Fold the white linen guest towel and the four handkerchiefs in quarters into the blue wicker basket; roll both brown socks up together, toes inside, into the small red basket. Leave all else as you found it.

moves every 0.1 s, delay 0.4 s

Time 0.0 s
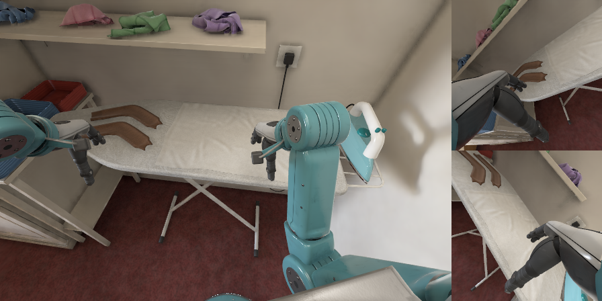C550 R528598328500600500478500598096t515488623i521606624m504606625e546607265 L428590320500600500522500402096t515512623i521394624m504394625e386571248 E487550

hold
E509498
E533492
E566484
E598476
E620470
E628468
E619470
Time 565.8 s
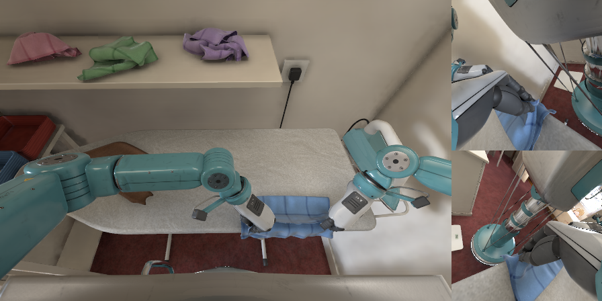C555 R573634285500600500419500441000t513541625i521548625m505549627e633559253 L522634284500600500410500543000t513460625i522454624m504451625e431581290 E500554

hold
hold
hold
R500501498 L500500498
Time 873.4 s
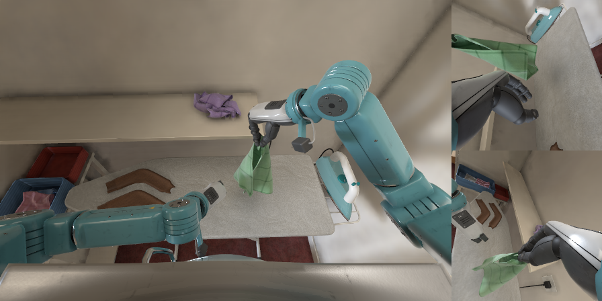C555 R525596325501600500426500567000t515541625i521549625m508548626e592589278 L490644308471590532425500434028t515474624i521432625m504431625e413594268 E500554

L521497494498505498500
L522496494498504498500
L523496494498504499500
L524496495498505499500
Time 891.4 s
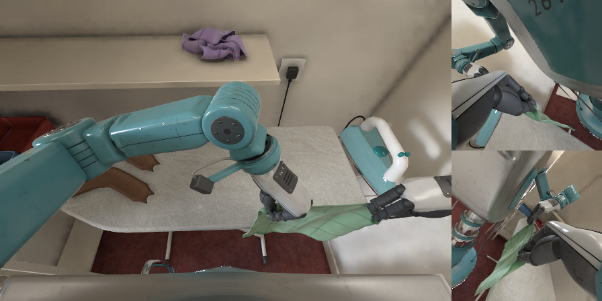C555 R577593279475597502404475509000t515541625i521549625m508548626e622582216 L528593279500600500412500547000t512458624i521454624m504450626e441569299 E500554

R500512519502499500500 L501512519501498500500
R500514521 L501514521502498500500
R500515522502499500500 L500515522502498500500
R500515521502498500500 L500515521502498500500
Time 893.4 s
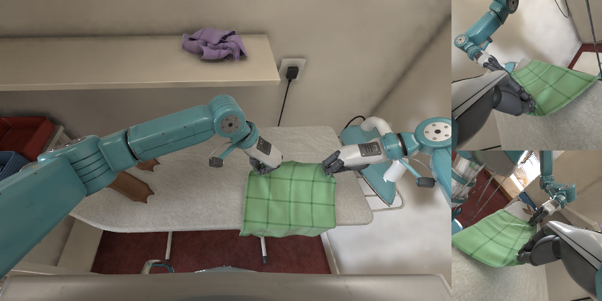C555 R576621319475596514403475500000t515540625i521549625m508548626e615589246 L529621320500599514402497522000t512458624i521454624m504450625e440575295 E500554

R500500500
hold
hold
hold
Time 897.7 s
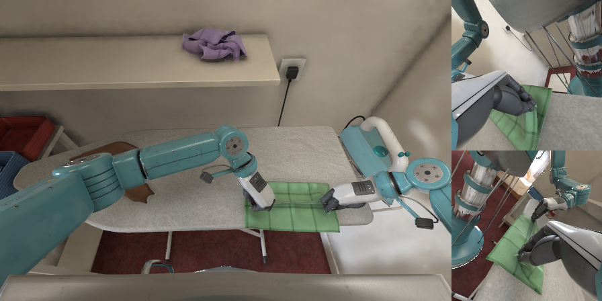C555 R576636297485599502401485507000t515541625i521549625m508548626e617589228 L524636298500600500423500564000t512458624i521454624m504450626e443582290 E500554

hold
R500501500 L500502500
R499501500 L501503500
R499502500 L501503500
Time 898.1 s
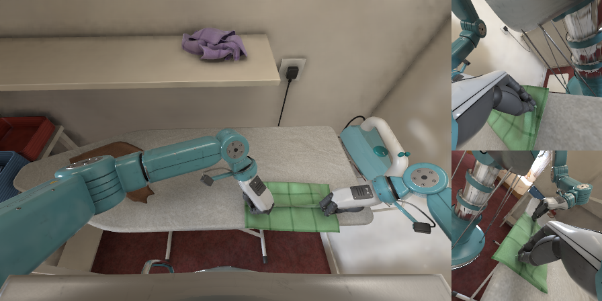C555 R576638296485599502401485508000t515540625i521549625m508548626e617589227 L524638297500600500424500565000t512458624i521454624m504449626e443583290 E500554

L501502500
R499502500 L501503500
R499502500 L501503500
hold
hold
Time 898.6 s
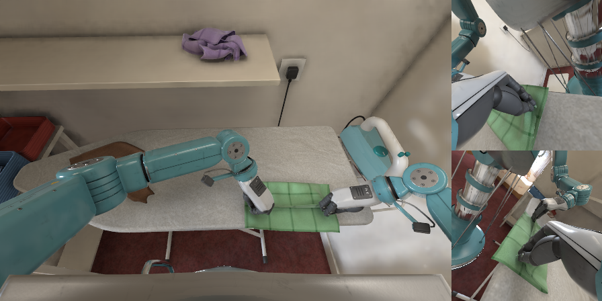C555 R576639296485599502401485508000t515540625i521549625m508548625e617590227 L524639297500600500424500565000t512458624i521454624m504449626e443583289 E500554

R500502499 L501501498
R500502497 L501501495e498498501
R499502496 L500500494
R499502496 L499500495
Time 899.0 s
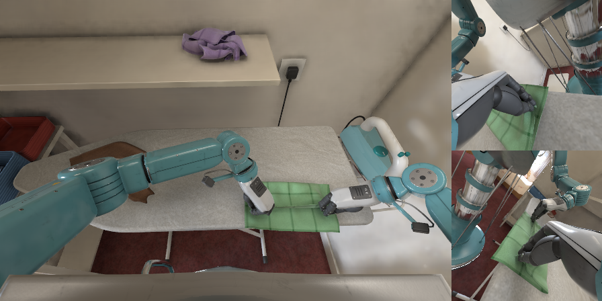C555 R576639296485599502401485508000t515540625i521549625m508548625e616590228 L525640297500600500424500565000t512458624i521454624m504450626e444584289 E500554

R500502496 L500501495
R500502496 L500501494
R500502496 L500500494
R500501496 L500500495
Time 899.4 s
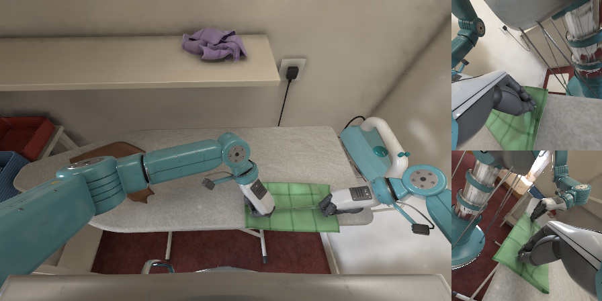C555 R576639295485599502401485508000t515540625i521549625m508548625e616590227 L525640295500600500424500565000t512458624i521454624m504449626e443583289 E500554

hold
hold
hold
L500500500501499501500
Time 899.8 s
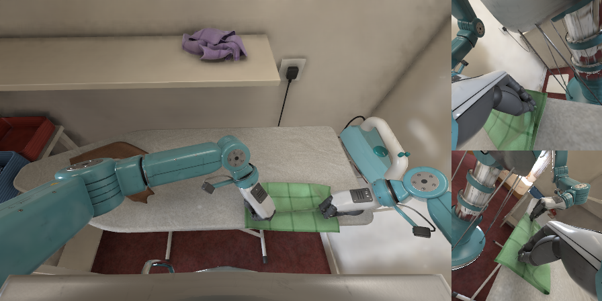C555 R576639294485599502401485508000t515540625i521549625m508548625e617589226 L525640293500600500424500565000t512458624i521454624m504449626e443584289 E500554

L500499501502498502500
L501497502504497504500
L501496502505496506500
L501496502506495508500
L501497503507494509500
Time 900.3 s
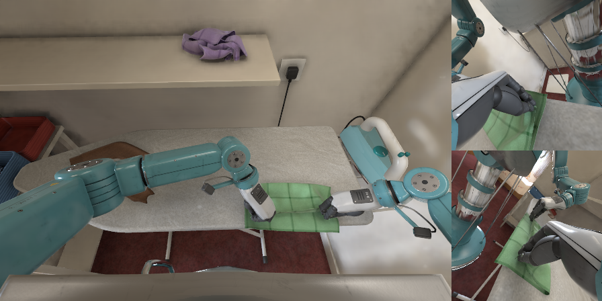C555 R576639294485599502401485508000t515540625i521549625m508548625e617589225 L525640293499600500424499565000t512458624i521454624m504449626e442584289 E500554

L502497503507493509500
L502498503506493509500
L502499503506493510500
L502501503506494510500
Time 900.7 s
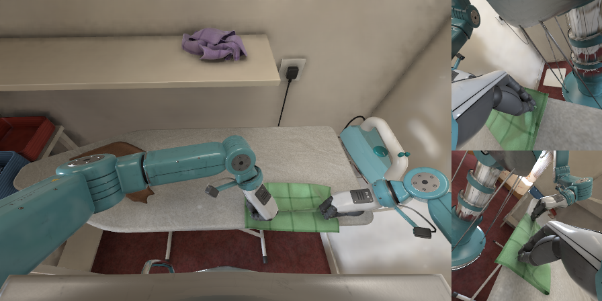C555 R576639294485599502401485508000t515540625i521549625m508548625e617589225 L525639294490599507420488559000t512458624i521454624m504449626e444582290 E500554

L502501503505494509500
L501501502504495508500
L501501502503496506500
L501500502503497504500
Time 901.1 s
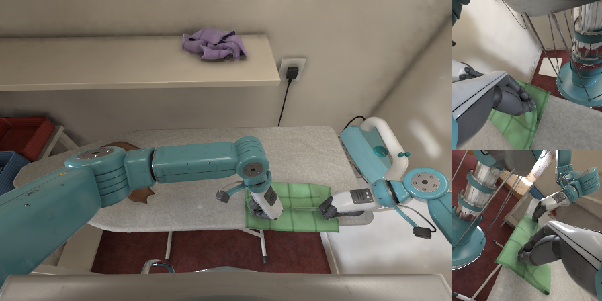C555 R576639294485599502401485508000t515540625i521549625m508548625e617589225 L525638295475596515418471549000t512457624i521454624m504449626e449579292 E500554

hold
hold
hold
L500501500
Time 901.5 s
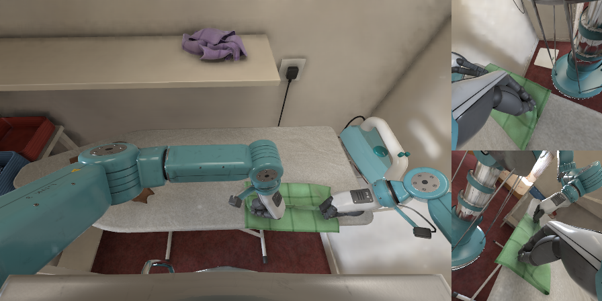C555 R576639294485599502401485508000t515540625i521549625m508548625e617589225 L525638297464591518418459541000t512457624i521454624m504449626e454577293 E500554

L500503500
L500504500
L500504500
L500503499
L500503499499499500500
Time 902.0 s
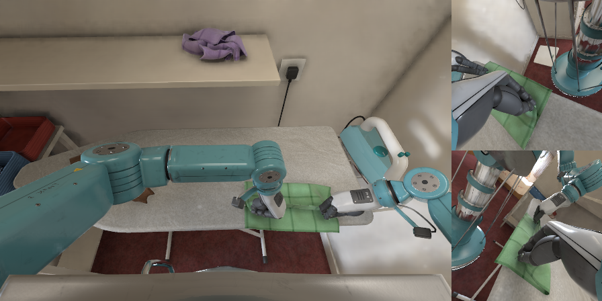C555 R576639294485599502401485508000t515540625i521549625m508548625e617589225 L525638297461590519419457539000t512457624i521454624m504449626e455577293 E500554

L501504500
L501504500
R500500500500500500500 L500500500
hold
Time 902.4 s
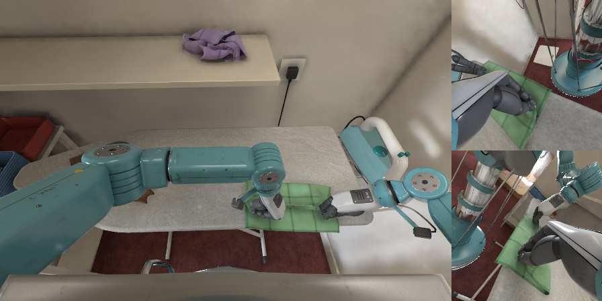C555 R576639294485599502401485508000t515540625i521549625m508548625e617589225 L525640297461590519419457539000t512457624i521454624m504449626e455578292 E500554

hold
hold
hold
hold
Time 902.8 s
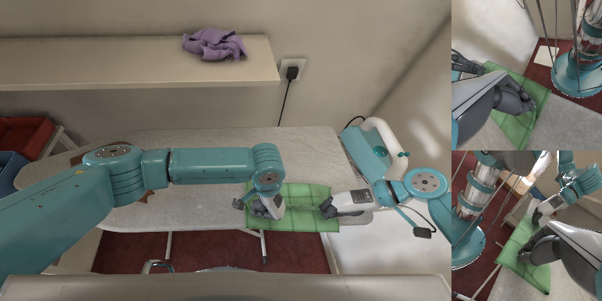C555 R576639294485599502401485508000t515540625i521549625m508548625e617589225 L525640297461590518418457539000t512457624i521454624m504450626e455578292 E500554

hold
L500501498
L500501496
L500501495
L500501495
L499501495
L499501494
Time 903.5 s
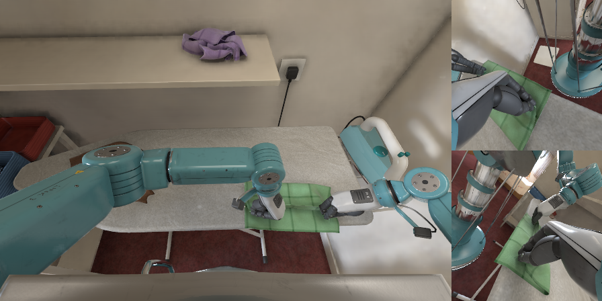C555 R576639294485599502401485508000t515540625i521549625m508548625e617589225 L525640297461590518418457539000t512457624i521454624m504450626e455578292 E500554

L500501494
L500501494
L499501494
L499501495
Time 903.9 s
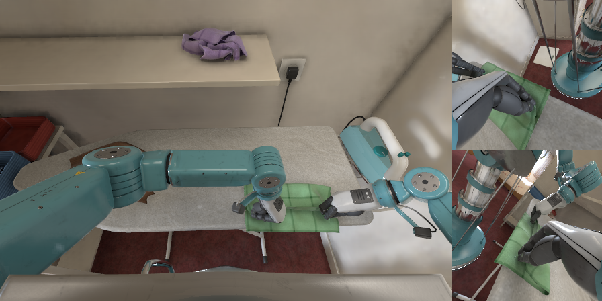C555 R576639294485599502401485508000t515540625i521549625m508548625e617589225 L525640295461590518418457539000t512457624i521454624m504450626e455579292 E500554

hold
hold
hold
hold
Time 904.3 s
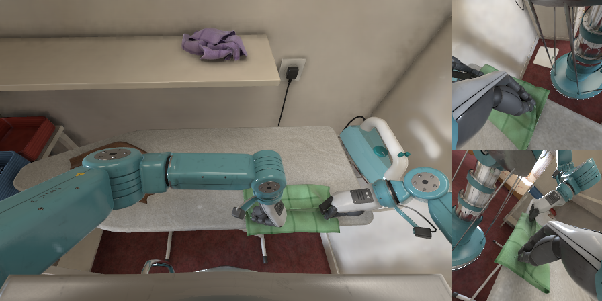C555 R576639294485599502401485508000t515540625i521549625m508548625e617589225 L525640292461590518418457539000t512457624i521454624m504450626e455579291 E500554

R500500499 L499499499499501499500
R500499499500499501500 L499498498498503497500
R501497498500498502500 L498496499497504495500
R501496497500498502500 L498494499496505493500
R501497495500497502500 L498494498496506492500
R500498494499496503500 L498495496495507491500
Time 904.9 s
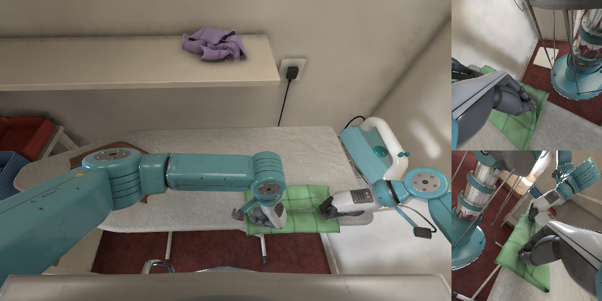C555 R576639294485599502401485508000t515540625i521549625m508548625e617589225 L525640291462590518418457539000t512457624i521454624m504449626e454580291 E500554

R500499493499496504500 L498497496494508490500
R500500493500496504500 L498499495493508491500
R501501492500496504500 L498500495493508492500
R501502491500496505500 L499501494493508492500
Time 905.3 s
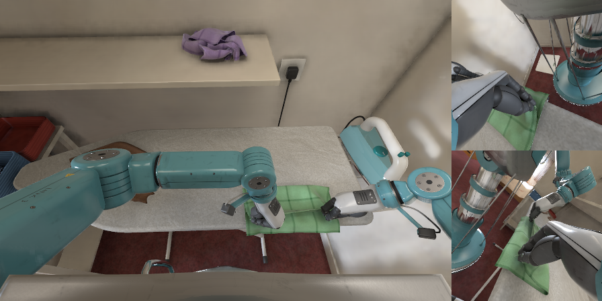C555 R576637292482598501402482504000t515540625i521549625m508548625e617589225 L525638290472595516418468548000t512457624i521454624m504449626e449580292 E500554

R501503492500496504500 L499502494494508492500
R500503492500496503500 L499503495495506493500
R500502494499497502500 L498503496496505495500
R500502496499498502500 L499502497497504496500
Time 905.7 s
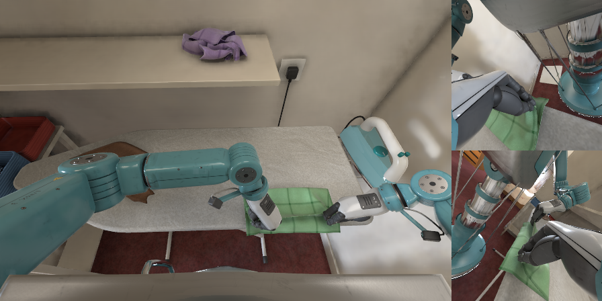C555 R576637289477597500403477499000t515540625i521549625m508548625e617588224 L524637288485598510420483558000t512457624i521454624m504449626e444582290 E500554

R501501498 L500501498
hold
hold
hold
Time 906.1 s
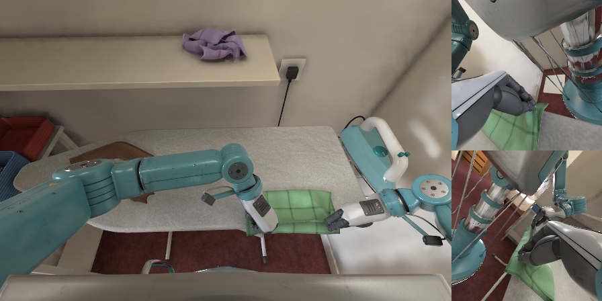C555 R576638286472596498404472494000t515540625i521549625m508548625e617588223 L524638286497600502426496567000t512457624i521454624m504450626e441584288 E500554

hold
hold
hold
hold
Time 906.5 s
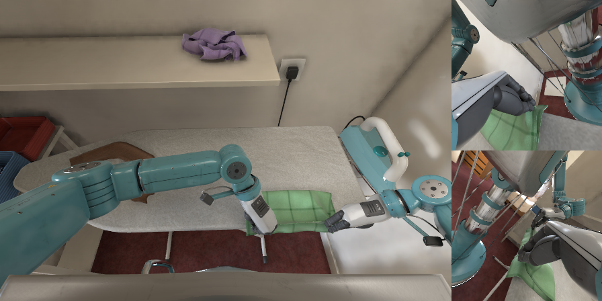C555 R576639285471596497405470493000t515540625i521548625m508548625e617588223 L524639285500600501428499569000t512457624i521454624m504450626e441585288 E500554

Rt503529486i498484492m497492495 Lt507474488i497515493m500509495
Rt501512494i499497498m497503498 Lt505491495i499501498m500499497
Rt500494499i501512500m499512500 Lt504509500i501485502m500488500
Rt501487500i500515501m500516501 Lt504514501i500482502m501488500
Rt501485500i500517500m500515500 Lt504516501i499481500m501488500
Rt500490501i500509500m499508500
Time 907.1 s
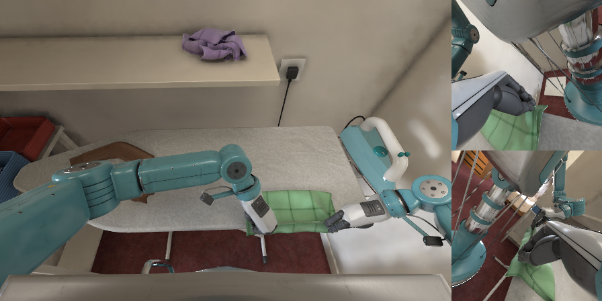C555 R576639285471596497405471493000t515541625i521549625m507548625e617588223 L524639285500600501428499569000t512457624i521454624m504449626e441585288 E500554

Rt500497500i500502499m500502500 Lt500503500i499497500m500498500
hold
Ri500498500
hold
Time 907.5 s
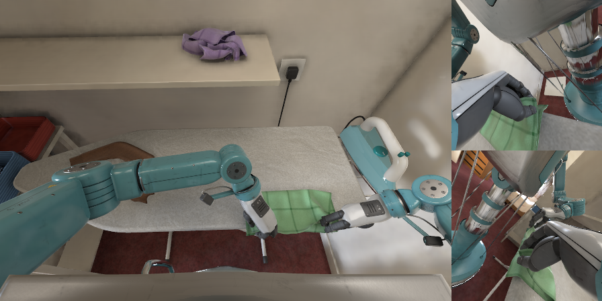C555 R576639285471596497405471493016t515532624i521563626m504563625e617588223 L524639285500600501428499569016t515468624i522438626m504437625e441585288 E500554

L501499500
hold
R500499500
hold
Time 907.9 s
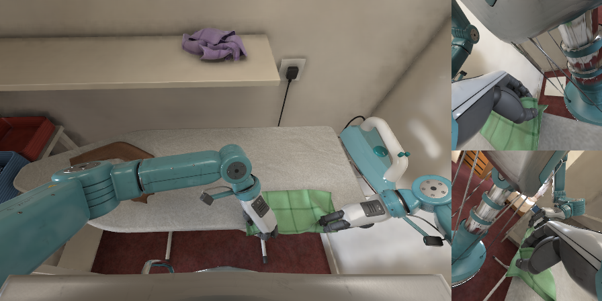C555 R576639285471596497405471493022t515529624i521565625m504565625e617588223 L524639285500600501428499569022t515472624i521434626m504435625e441585288 E500554

L501499500
hold
hold
R500499499
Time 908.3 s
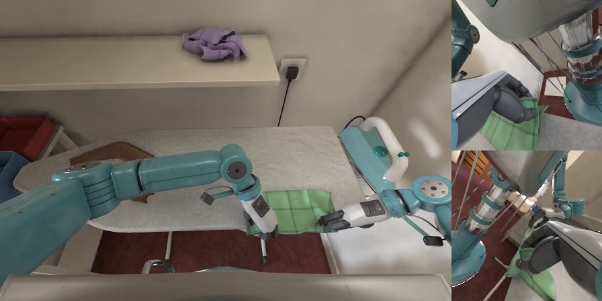C555 R576638285471596497405470493021t515529624i521565625m504565625e617588223 L525638285500600501428499569022t515472624i521435626m504435625e441585288 E500554

R502498498 L499499498
R504497497 L497498494
R507496495 L495496490
R508494493 L494495489
R507492492501503502500 L493493490500497500500
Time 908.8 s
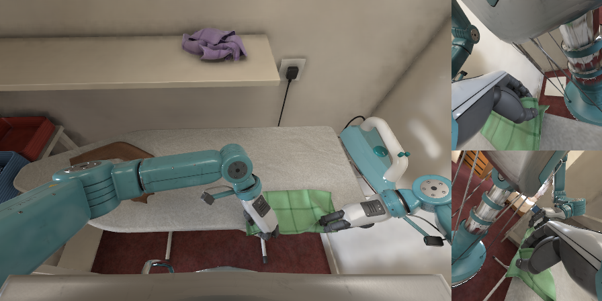C555 R576638285471596497405471493021t515529624i521565625m504565625e617588223 L525638285500600501428499569022t515472624i521435626m504435625e441585288 E500554

R505492491501507503500 L493490491500494500500
R503490490500510504500 L492488492499491500500
R502489490500511505500 L491487494499489500500
R501489491501512506500 L491486496500489500500
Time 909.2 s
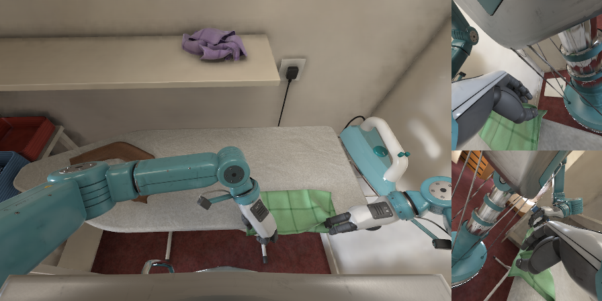C555 R579636283471596497405470493021t515529624i521565625m504565625e619586221 L523636281500600501428499569022t515472624i521435626m504435625e438585288 E500554

R501489491501512505500 L491486496500490500500
R501490492500511504500 L492486497499490500500
R501491493500509504500 L493486498499491500500
R501492495500507504500 L495489499500494500500
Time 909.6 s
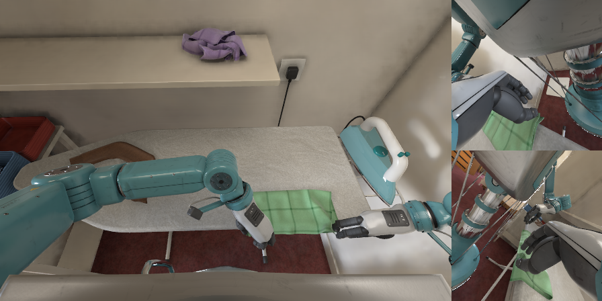C555 R580632279465594503406465505021t515529624i521565625m504565625e618585211 L520631278500600500419500559022t515472624i521435626m504435625e432585286 E500554

R500495496500505502500 L496493500500496500500
R500497498 L498496501
hold
hold
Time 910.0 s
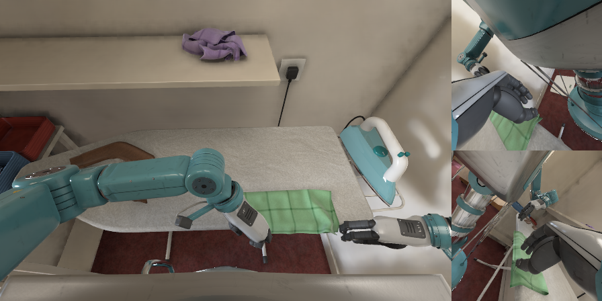C555 R580627276460591510411459520021t515529624i521565625m504565625e614584201 L516625277500600500411500546022t515472624i521435626m504435625e426585285 E500554

hold
R496502500501502502500t500494500i500506500m500506500 L500499502500499500500t500505500i501495500m500495500
R492503500502504503500t500488500i500512500m500512500 L500498505500498500500t500510500i501490500m500489500
R488505499502506504500t500484500i500517500m500515500 L501497508500496500500t500512500i500488500m500488500
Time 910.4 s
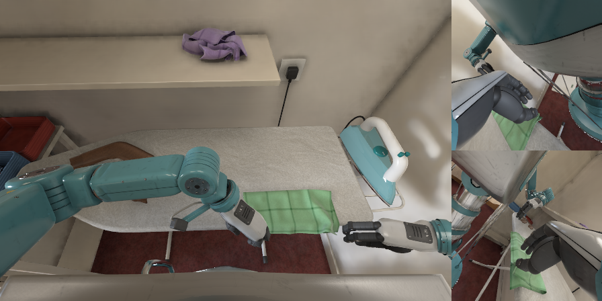C555 R580625275459590512413457524021t515529624i521565625m504565625e612583198 L515623277500600500410500543022t515472624i521435626m504435625e424584285 E500554

R485506499503508505500t500482500i500518500m500517500 L501496511500495500500
R482507500504511506500t500482500i500518500m500518500 L502496514500495500500
R480508500504512507500t500482500i500517500m500519500 L502496516500494500500
R479510500504512507500t500487500 L503496516500494500500
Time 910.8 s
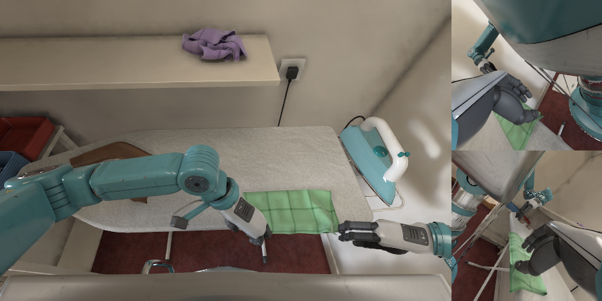C555 R578626275456589515415454527036t515521624i521572625m504573625e610584197 L515623278500600500409500541034t515478624i521428626m504428625e424584285 E500554

R480510500504512507500 L504497516500494500500
R480510500505512507500 L505497516501494500500
R480510501505512507500 L506498516501494500500
R481511501504512508500e472502490 L506499516500494500500
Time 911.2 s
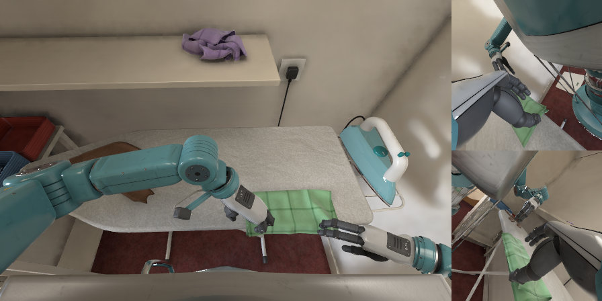C555 R570630275451583527425445537080t515500624i521595626m504595626e599588190 L516621284500600499406500533047t515484624i521422626m504422625e424583286 E500554

R481511501504512508500e478499491 L506499516500494500500
R481512502505512507500e479499493 L508499517500493500500
R481512503506512506500e477501495 L510500517500493500500
R480514503507511506500e476503499 L512501519500494500500
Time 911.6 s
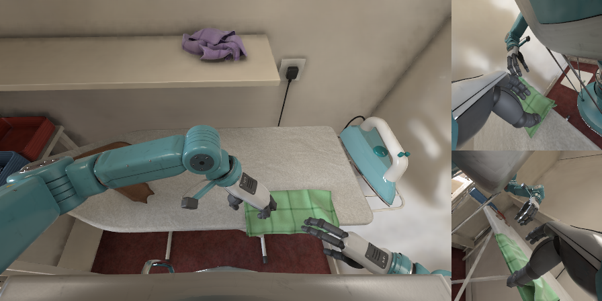C555 R562633276449576540438436544089t515495624i521598626m504599626e584591185 L518620290500600500403500526047t515484624i521422626m504422625e426582288 E500554

R479515505507511506500e475506503 L516502520501494500500
R480515507507511505500e475507506 L520503520501493500500
R482514508507511505500e477508509 L522504517500493500500
R485512508508511505500e480507510 L523504514500493500500
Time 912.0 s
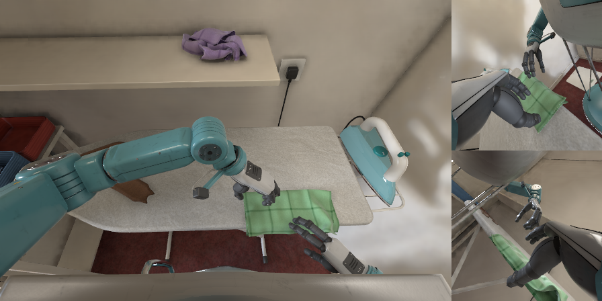C555 R553639278450566556456425549089t515495624i521598626m504599626e574592182 L522620299500600499401500515047t515484624i521422626m504422625e429581289 E500554

R490509508507510505500e485507510 L524505509501494500500
R496505508504506503500e495505507 L524506505501495500500
R499503507e504504505 L524507502500495499500
R500502507e508503503 L524508501500495499500
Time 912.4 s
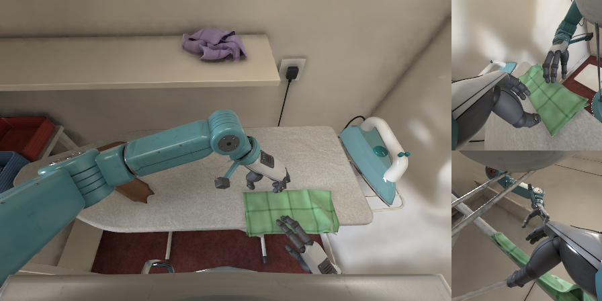C555 R544645281456555571471416546089t515495624i521598626m504599626e563594184 L531621307499600499400499505047t515484624i521422626m504422625e438581291 E500554

R500500508e507503504 L524510501501496500500e520495501
R500498510e505503505 L520511500e517490505
R501498512e503503505 L516511500500499500500e513491504
R500498511e502503505 L511510500e509494503
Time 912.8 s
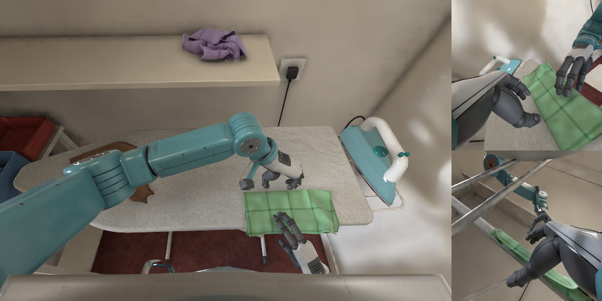C555 R543646284460549577477413543089t515495624i521598626m504599626e561597188 L540623309500600499400500498047t515484624i521422626m504422625e448581291 E500554

R500497509e502502504 L507507500e506496502
Le502498501
L501501500
R500500500
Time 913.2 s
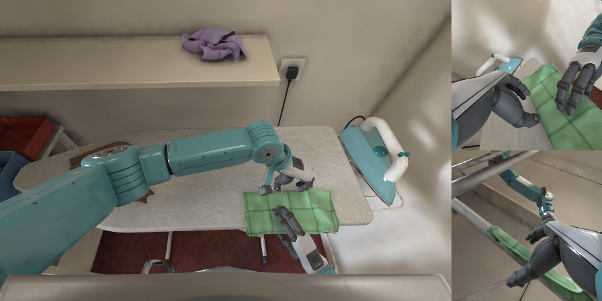C555 R543646289460549577477413543089t515495624i521598626m504599626e563598190 L549629309499600499400499494047t515484624i521422626m504422625e456578292 E500554

hold
R500499500
R500495499500501500500
R500491498
R500489497
R500490496
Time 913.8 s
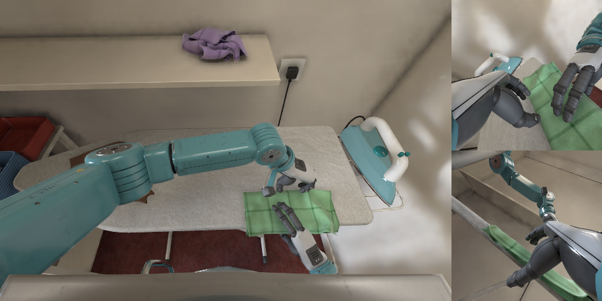C555 R543645291459549577477413543089t515495624i521598626m504599626e563599191 L551630309499600500400499494047t515484624i521422626m504422625e458577293 E500554

R500490496
R500489497
R500489498
R500489499500500500500
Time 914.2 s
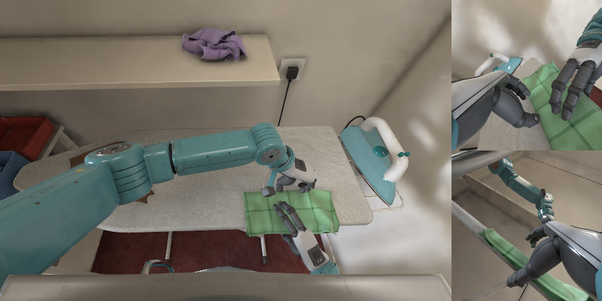C555 R543642290460549577477413544089t515495624i521598626m504599626e563598188 L551630309499600500400499494047t515484624i521422626m504422625e458577293 E500554

R499489499
R499490499
R500493500e505497497
hold
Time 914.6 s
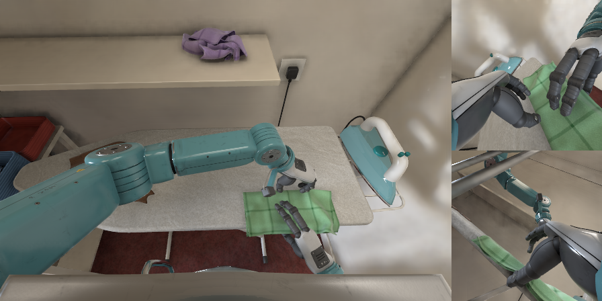C555 R543638289460549577477413544089t515495624i521598626m504599626e563595185 L551630309499600500400499494047t515484624i521422626m504422625e458577293 E500554

hold
hold
hold
R501501500t500504500i500497500m500497500
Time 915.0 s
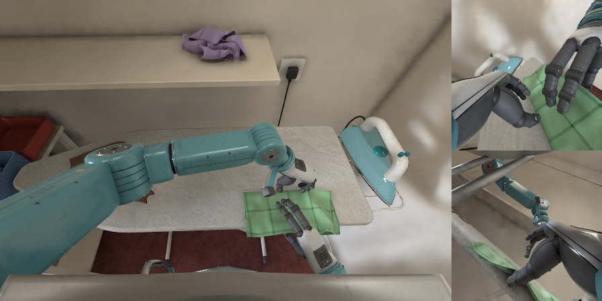C555 R543633289460550577477413544089t515495624i521598626m504599626e564594183 L551630309499600500400499494047t515484624i521422626m504422625e458577293 E500554

R501502499t500505500i500496500m500496500
R501503499t500505500i500496500m500496500
R501502499t500505500i500496500m500495500
R501502499t500505500i500496500m500495500
Rt500505500i500496500m500495500
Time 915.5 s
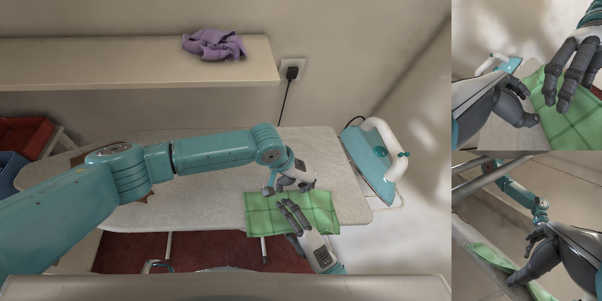C555 R543633289460549577477413544087t515496624i521597626m504598626e564594183 L551630309499600500400499494047t515484624i521422626m504422625e458577293 E500554

R500502499t500505500i500496500m500495500
R501502499t500504500i500496500m500495500
R501502499t500504500i500496500m500495500
R501502499t500504500i500496500m500495500
